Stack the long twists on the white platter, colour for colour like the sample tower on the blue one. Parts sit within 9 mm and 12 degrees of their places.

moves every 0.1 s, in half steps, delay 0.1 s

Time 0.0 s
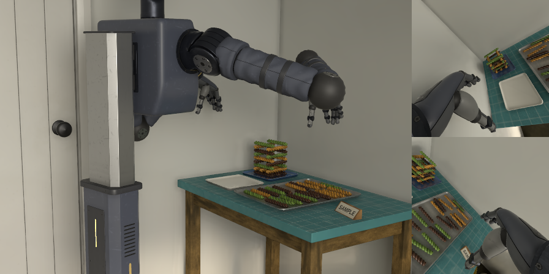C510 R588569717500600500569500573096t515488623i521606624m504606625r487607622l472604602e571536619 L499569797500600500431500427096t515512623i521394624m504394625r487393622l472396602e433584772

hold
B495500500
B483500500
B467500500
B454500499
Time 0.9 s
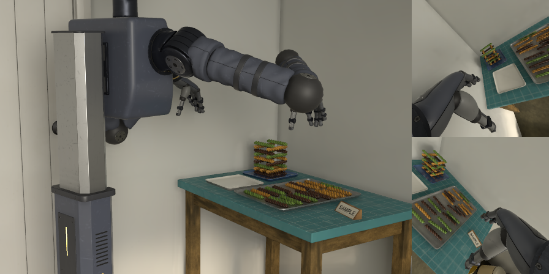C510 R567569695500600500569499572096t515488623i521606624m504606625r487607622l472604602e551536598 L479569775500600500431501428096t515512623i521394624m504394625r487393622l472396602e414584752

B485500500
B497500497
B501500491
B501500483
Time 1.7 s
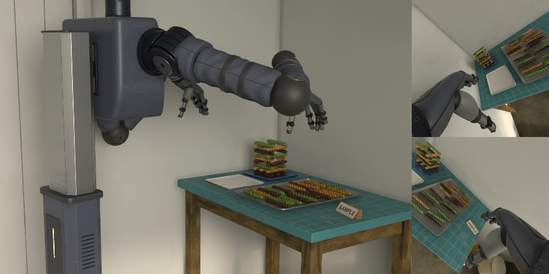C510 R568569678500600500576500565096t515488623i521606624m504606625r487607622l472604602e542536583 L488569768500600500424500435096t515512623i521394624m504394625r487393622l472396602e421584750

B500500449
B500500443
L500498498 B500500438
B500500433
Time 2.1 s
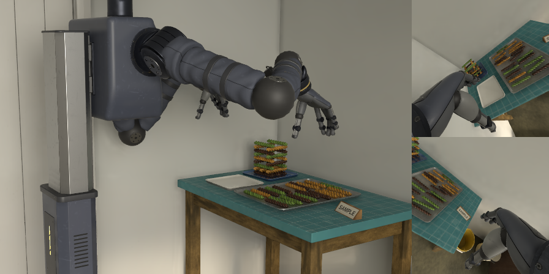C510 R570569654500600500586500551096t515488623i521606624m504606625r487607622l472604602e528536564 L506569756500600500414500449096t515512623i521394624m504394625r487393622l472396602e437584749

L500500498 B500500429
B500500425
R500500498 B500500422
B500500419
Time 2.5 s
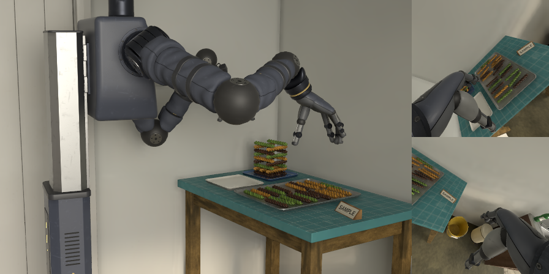C510 R566569622500600500595500531096t515488623i521606624m504606625r487607622l472604602e504536544 L526569735500600500405500469096t515512623i521394624m504394625r487393622l472396602e457584744

L500498498 B500500417
R498500500 B500500416
L500500500 B500500416
B500500416
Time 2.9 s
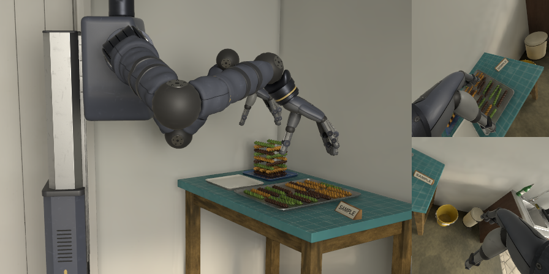C510 R552570587500600500600500506096t515488623i521606624m504606625r487607622l472604602e473536527 L543569707500600500400500494096t515512623i521394624m504394625r487393622l472396602e478583734

B500500417
B500500419
B500500421
B500500424
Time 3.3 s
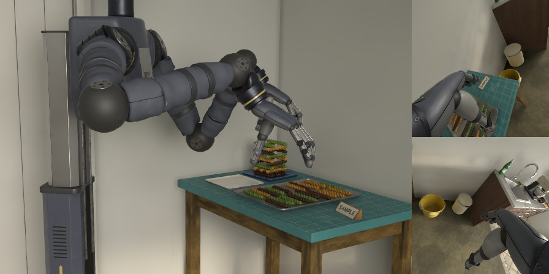C510 R531570559500600500598500482096t515488623i521606624m504606625r487607622l472604602e440536520 L551569677500600500402500519096t515512623i521394624m504394625r487393622l472396602e495584718

B500500427
B500500432
B500500437
L500500502 B500500442
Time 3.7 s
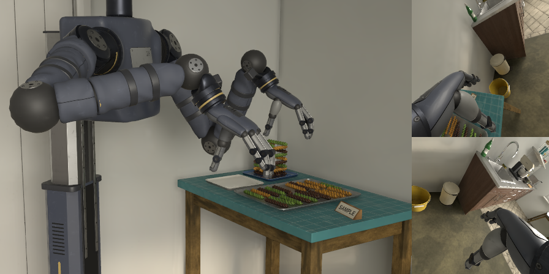C510 R508570539500600500592500461096t515488623i521606624m504606625r487607622l472604602e411536520 L552569650500600500408500539096t515512623i521394624m504394625r487393622l472396602e506584703

B500500447
R502498502 B500500453
L500500502 B500500460
R502500502 B500500467
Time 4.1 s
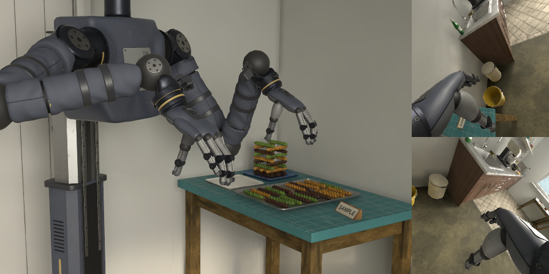C510 R490569528500600500586500448096t515488623i521606624m504606625r487607622l472604602e391536523 L550569632500600500414500552096t515512623i521394624m504394625r487393622l472396602e512584691

B500500474
L500500502 B500500481
B500500489
R502500502 L500500504
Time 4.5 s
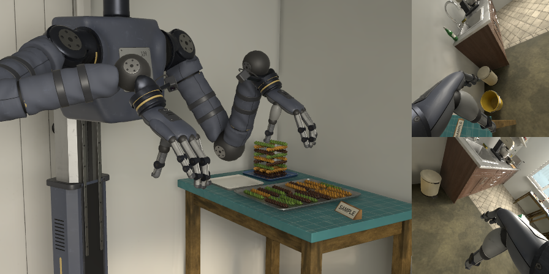C510 R482569524500600500582500443096t515488623i521606624m504606625r487607622l472604602e383536525 L548569624500600500418500557096t515512623i521394624m504394625r487393622l472396602e514584685

hold
hold
hold
hold
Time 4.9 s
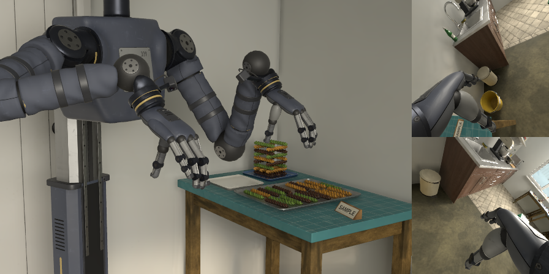C510 R483570525500600500582500443096t515488623i521606624m504606625r487607622l472604602e384536525 L548569625500600500418500557096t515512623i521394624m504394625r487393622l472396602e514584686

hold
Lm500502500
Li498500500m500519499r500511501l500502501
Li496500500m500544485r500542494l502524507
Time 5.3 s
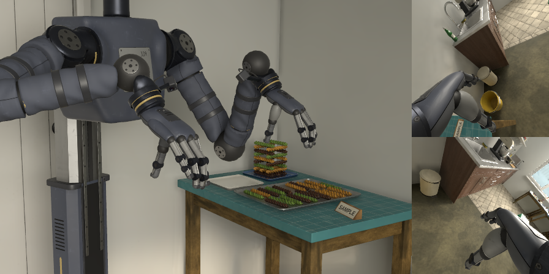C510 R483570525500600500582500443096t515488623i521606624m504606625r487607622l472604602e384536525 L548569625500600500418500557096t515512623i521394624m504400625r487396622l472396603e514584686

Li495500500m501555462r502563467l506554496
Lm502540456r503550448l507561468
Li498500500l505538455
Lm501504488l501511465
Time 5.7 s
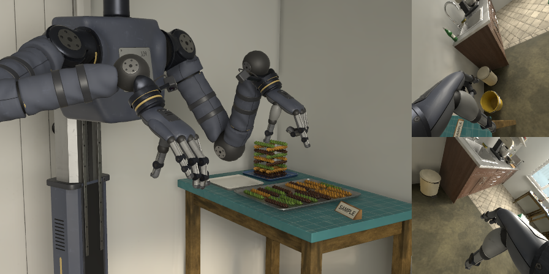C510 R483570525500600500582500443096t515488623i521606624m504606625r487607622l472604602e384536525 L548569625500600500418500557072t515512623i516396624m506456581r490460575l479462577e514584686

Lm501501494l500500486
Lt500499500i500501500m500500495r500500495l500499494
L505506510500498500500t500491501i500509501
L513516525500492500500t500487501i500511501
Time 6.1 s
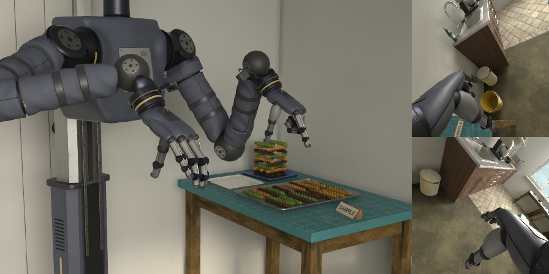C510 R483570524500600500582500443096t515488623i521606624m504606625r487607622l472604602e384536525 L549570625500600500417500556067t515509624i516398625m506456574r490460567l478461561e513584686

L521530544500486500500t500485501i500515501
L528542561500482500500t500487500i500514500
L534550579500478500500t500487500i500513500
L537554591500474500500t500486500i500512500
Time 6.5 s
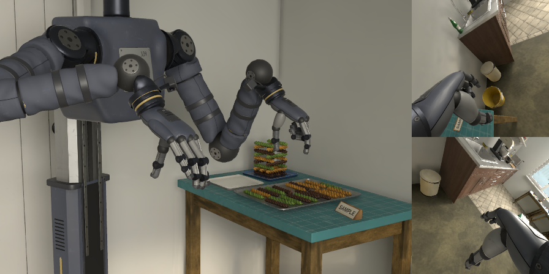C510 R483570524500600500582500443096t515488623i521606624m504606625r487607622l472604602e384536525 L555578638500600500411500545040t515492624i516417625m506456574r490460566l478461560e508587698

L534554597500472500500t500488500i500512500
L530550601500472500500t500490500i500512500
L527546606500474498500t500491500i500511500
L523542608502474498500t500491500i500504500
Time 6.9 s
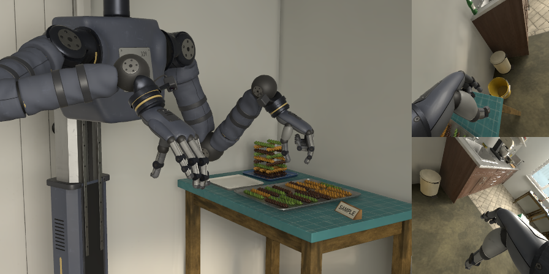C510 R483570524500600500582500443096t515488623i521606624m504606625r487607622l472604602e384536525 L562589660500600499403500526019t515478624i516431625m506457574r490460566l478461560e496589715

L519536611502472500500t500497500i499504500
L515530613502472500500t500496500
L509526614500472500500t500497499i500505499l500500499
L504524614500472500500t501488497i502512497m500500497r500500497l501500498
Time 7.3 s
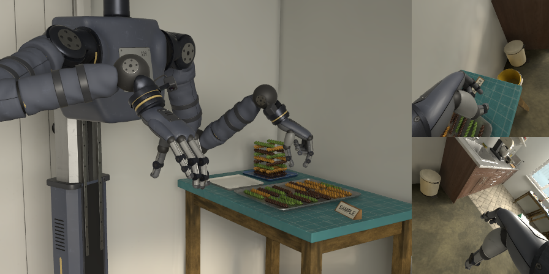C510 R483570525500600500582500443096t515488623i521606624m504606625r487607622l472604602e384536525 L566596684500600499400500505012t515472624i515435625m506457574r490460566l478461560e484588726

L498526615502472500500t500497499i500504499m501500500r500500499l501500500
L491526613502472500500t500494499i500506499m500500499r500499498l500499499
L487530612502472500500t499505502i499493502m500500502r500500501l500500501
L483534612502472500500
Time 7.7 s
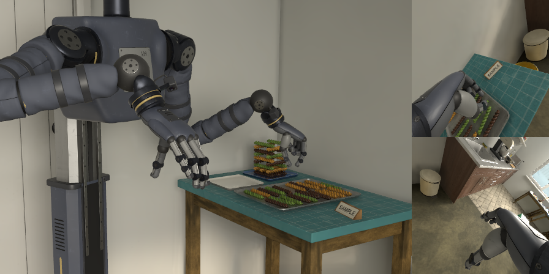C510 R483570525500600500582500443096t515488623i521606624m504606625r487607622l472604602e384536525 L564602709500600500401500484003t516466623i516441624m506457573r490460564l479461559e472586732

L479538609500474500500i499494501
L472544605500474500500
L468548602502472500500t500501500
L466552600502472500500
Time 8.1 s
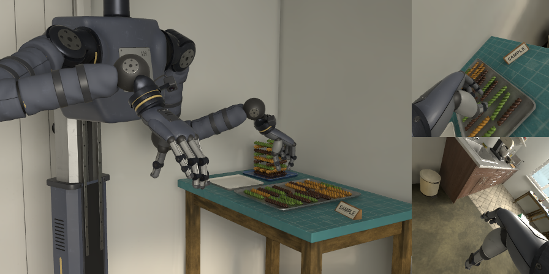C510 R483569525500600500582500443096t515488623i521606624m504606625r487607622l472604602e384536525 L559611733500600500406500465010t515471625i515436625m506456574r490460566l479461560e459585733

L465556592502474500500
L464556582500476500500e459484510
L469546567500478500500e466478522
L475536553502484500500e477486510
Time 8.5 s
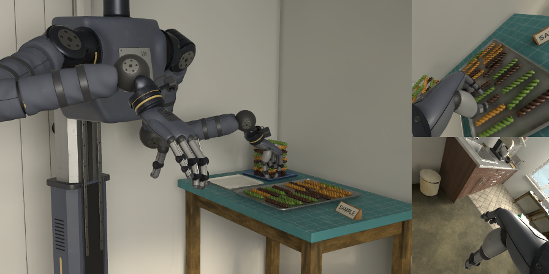C510 R483569525500600500582500443096t515488623i521606624m504606625r487607622l472604602e384536525 L552623751500600499414499448010t515471624i515435625m506456574r490460566l479461560e451581735

L483522532502490500500
hold
L500500500
hold
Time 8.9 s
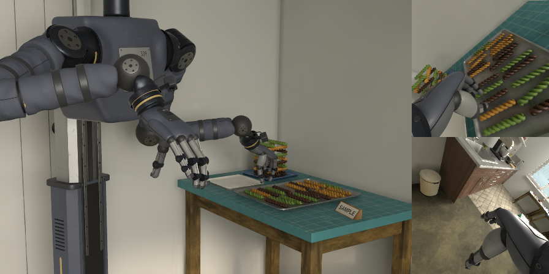C510 R483570524500600500582500443096t515488623i521606624m504606625r487607622l472604602e384536525 L550626755500600500417500445010t515471624i515435625m506456574r490460566l479461560e449581734

hold
hold
L506526497e502492516
L510550495e506494516
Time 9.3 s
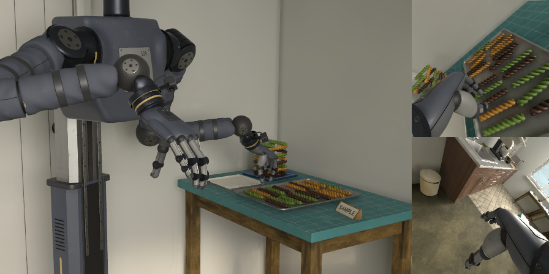C510 R483570525500600500582500443096t515488623i521606624m504606625r487607622l472604602e384536525 L550628754500600500417500445010t515471624i515435625m506456574r490460566l479461560e449580735

L506548497
L502530498t500495500i500504500
L500516498
L500508498t500495500i500505500
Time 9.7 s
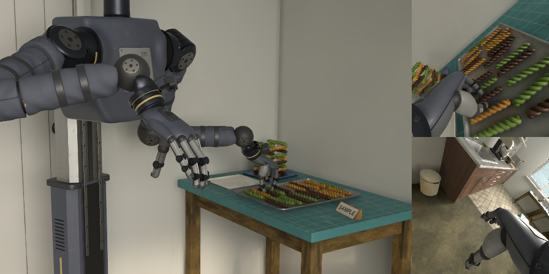C510 R483569525500600500582500443096t515488623i521606624m504606625r487607622l472604602e384536525 L551635754500600500417500445005t515468625i515438625m506457574r490460566l479461560e450581735

L500502500t500495500i501505500
L500498502t500498499i500502499
L500484502t501494498i501506498m500500498r500499499l500499499
L496468504t501489496i501510496m500500497r500500497l501500497
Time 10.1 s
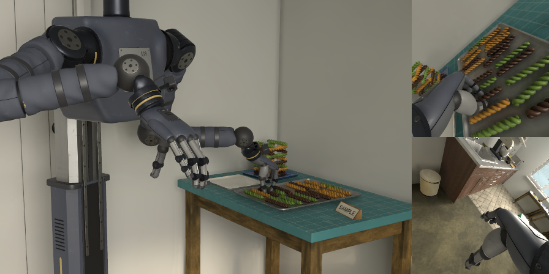C510 R483570525500600500582500443096t515488623i521606624m504606625r487607622l472604602e384536525 L551634754500600500417500445003t515466624i516440625m506456574r490460565l479461559e450581735

L487462527m500500497l501500497
L474464557t501489497i502511497m500500497r500500497l501500497
L462474582498502500500m500500497r500500497l500500497
L456484599m500500497r500500497
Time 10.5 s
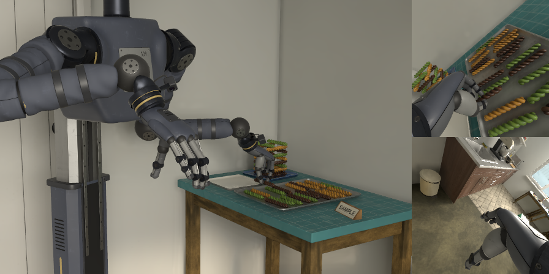C510 R483570524500600500582500443096t515488623i521606624m504606625r487607622l472604602e384536525 L546627765500600500416500445002t515465624i516440625m506456570r491460562l479461555e446575742

L452490605m500500497r500500497l500500498
L452494603m500500497r500500497l500499498
L456500599502500498500
L459506591m500500497r499499498l500499498e491478515
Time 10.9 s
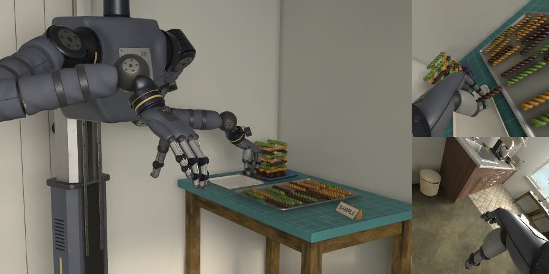C510 R483570525500600500582500443096t515488623i521606624m504606625r487607622l472604602e384536525 L536626787500600500416500445002t515465624i516440625m506456567r491460558l479460553e440564750

L467510572e499492506
L477514549e503494508
L488510525m500499498r500498499l500499499e503496506
Le502500502
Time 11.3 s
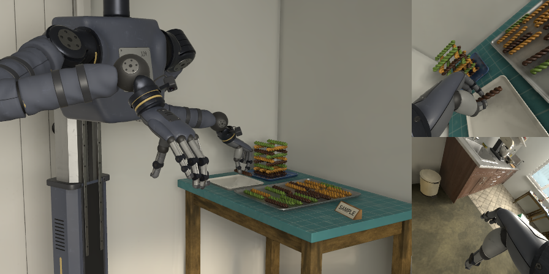C510 R483570525500600500582500443096t515488623i521606624m504606625r487607622l472604602e384536525 L531628799500600500416500446003t515465624i516440625m507456564r490459557l478459551e440563752

hold
hold
hold
L500520500500502502500
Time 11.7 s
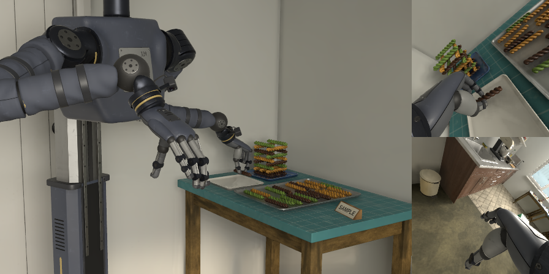C510 R483570525500600500582500443096t515488623i521606624m504606625r487607622l472604602e384536525 L531628799500600500416500445003t515465624i516440625m507455563r490458556l478459551e440563752

L500536502
L502534502500502500500
L502520500t502492497i501508497r500499500
L500510500t500497499i500503499
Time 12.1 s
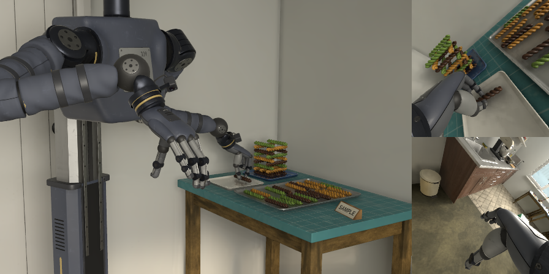C510 R483569525500600500582500443096t515488623i521606624m504606625r487607622l472604602e384536525 L531635799500600500415500447003t515465624i516440625m507455563r490458556l478459551e443565751

L500504500t500501500i500499500r500501500
L500502500t500502500i500498500r500501500
L500498500t500503500i500497500
L500484500t500504500i500496500
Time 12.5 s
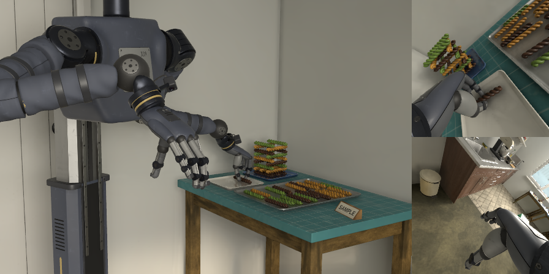C510 R483570525500600500582500443096t515488623i521606624m504606625r487607622l472604602e384536525 L531635799500600500415500447007t515468624i516438625m507455563r490458556l478459551e443565751

L504466496m500500501r500500501l500500501
L518456478i499498500m500502504r500500503l500501503
L538458458500502500500i499500500m500502507r500501504l501503504
L562474435m500501507r500501507l501502505
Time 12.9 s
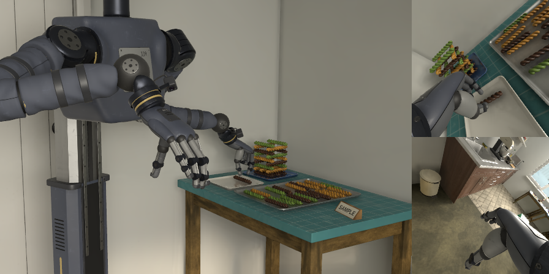C510 R483569525500600500582500443096t515488623i521606624m504606625r487607622l472604602e384536525 L535627795500600500415500447010t515471624i515435625m507457567r490459559l478460554e442564751

L576490420500504500500m500500504l500501503
L584502413m500500502r500501504l500500502
L582508413498504500500m500500502r500500502l500500502
L576510420r500500502
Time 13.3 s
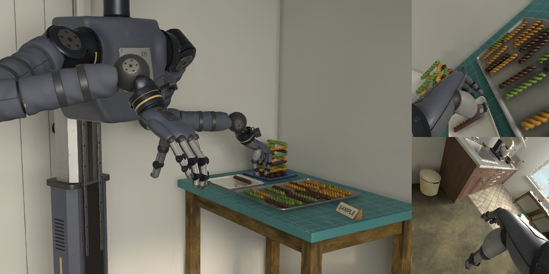C510 R483570525500600500582500443096t515488623i521606624m504606625r487607622l472604602e384536525 L552627776500600500414500449010t515471624i515435626m507457571r490460565l478461557e453572748

L569512427500504500500m500500502l501500502
L554514440m499500502
L540510458m499499502
L520506478l500500501
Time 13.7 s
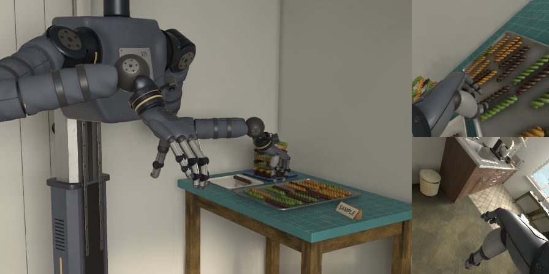C510 R483570525500600500582500443096t515488623i521606624m504606625r487607622l472604602e384536525 L564629763500600500413500451010t515471624i515435626m506457574r490460566l479461559e463578744

L505502493500502500500
hold
hold
L498514500
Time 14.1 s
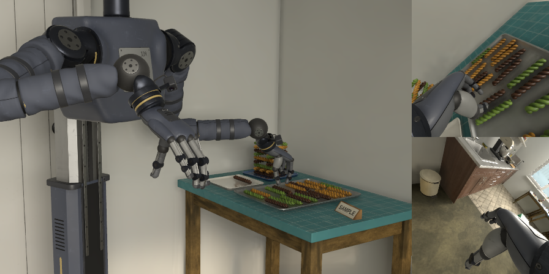C510 R483569525500600500582500443096t515488623i521606624m504606625r487607622l472604602e384536525 L565629762500600500413500451011t515471624i515435626m506456574r490460566l479461560e464578743

L500528500
L500530500
L500524500t500496500i500505500
L500516500t500495500
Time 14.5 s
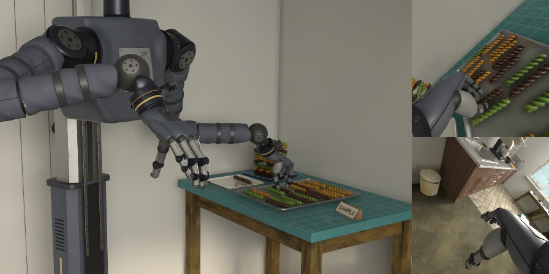C510 R483570525500600500582500443096t515488623i521606624m504606625r487607622l472604602e384536525 L565635762500600500413500451009t515470624i515436626m506456574r490460566l479461560e464580742

L500506500t500495500i501506500
Lt500495500i501506500
L498500500t500499499i500503499
L498486500t501495498i501507497m500500499r500500499l500500499
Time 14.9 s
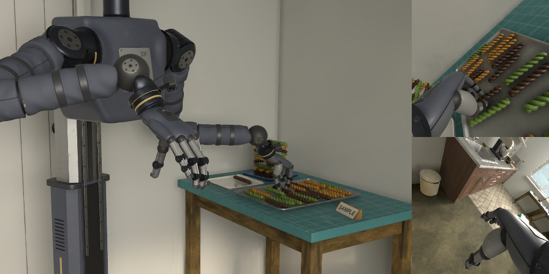C510 R483570524500600500582500443096t515488623i521606624m504606625r487607622l472604602e384536525 L565635762500600500413500451004t515467625i516440626m506456574r490460566l479461560e464580742

L496468504t501490497i502510496m500500497r500500497l501500497
L478456518500498500500t501488496i502510496
L451456537m500500497r500500497l501499497
L425470556500498500500i501510497m500500497r500500497l501500497
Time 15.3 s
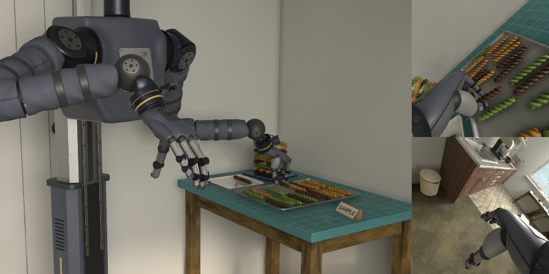C510 R483570524500600500582500443096t515488623i521606624m504606625r487607622l472604602e384536525 L560628766500600500413500450003t515466624i516441625m506456571r490460563l479461557e459577745

L409486570500498500500t501489497m500500497
L401498574500496500500m500500497r500500497l500500498
L401504574500496500500
L407508570m500500497r499500497l500500498
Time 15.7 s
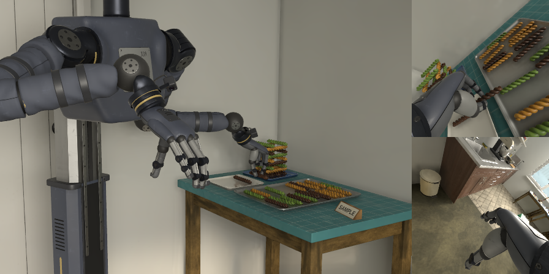C510 R483569525500600500582500443096t515488623i521606624m504606625r487607622l472604602e384536525 L540626782500600500414500448003t515466624i516441625m506456568r491460560l479461554e442568747

L416510565500498500500e450468499
L433510553500496500500m500500497r500499498l500499498e467490487
L451510537e479498488
L476508519m500500497r500499499
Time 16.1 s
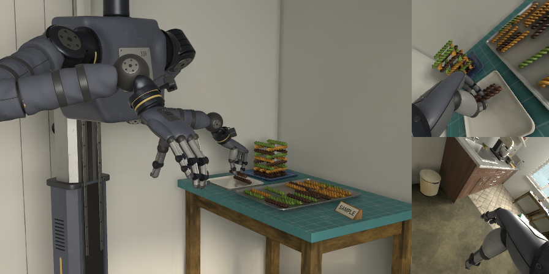C510 R483570525500600500582500443096t515488623i521606624m504606625r487607622l472604602e384536525 L525628794500600500415500447003t515466624i516441625m506456565r490459558l479460552e434564746

hold
Lm500499498r499499499l500499499
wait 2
Lt502489497r500498499l500499500
hold
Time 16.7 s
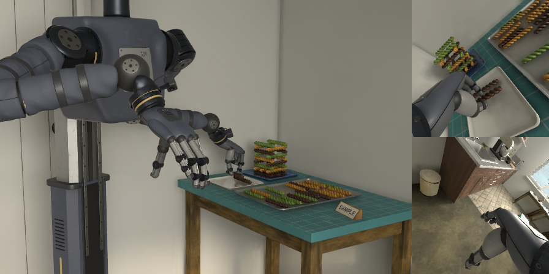C510 R483569525500600500582500443096t515488623i521606624m504606625r487607622l472604602e384536525 L524629794500600500415500447003t515466624i516441625m506455562r490458556l478459551e434564746

hold
hold
L500516498
L500532500
